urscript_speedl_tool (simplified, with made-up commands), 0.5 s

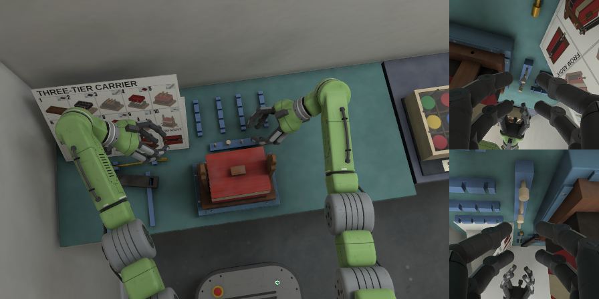R 87 1125 362, -72 67 -18, 24 0 -97, 24, tips 18 -20 147, 18 20 147, -18 20 147, -18 -20 147. L -192 1085 314, 67 75 5, -27 18 95, 24, tips 18 20 147, 18 -20 147, -18 -20 147, -18 20 146. Base. Camera 1235, -1 96 26, 100 1 0

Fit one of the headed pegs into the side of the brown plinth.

right: speedl(in_tool([0.054, 0.000, 0.075, 0.00, 0.00, 0.00]), a=5)
right: rq_move(205)
right: set_thumb([0.000, 0.000, 0.000])
right: set_index([0.000, 0.000, 0.000])
right: set_middle([0.000, 0.000, 0.000])
right: set_ring([0.000, 0.000, 0.000])
left: speedl(in_tool([0.000, 0.000, 0.001, 0.00, 0.00, 0.00]), a=5)
left: rq_move(205)
left: set_thumb([0.000, 0.000, 0.000])
left: set_index([0.000, 0.000, 0.000])
left: set_middle([0.000, 0.000, 0.000])
left: set_ring([0.000, 0.000, 0.000])
set_base([0.000, 0.000, 0.000])
